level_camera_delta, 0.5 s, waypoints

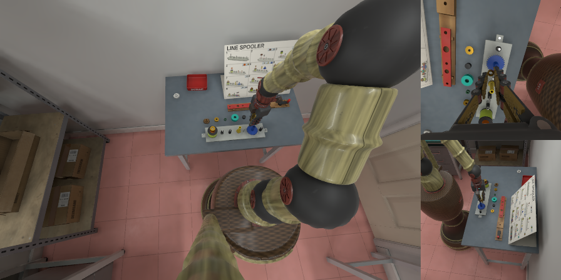R 223 782 409, 1 100 0, 29 0 -96, 15. Camera 896, 0 93 36, 100 0 0

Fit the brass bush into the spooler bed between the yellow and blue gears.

R460535481500500501494
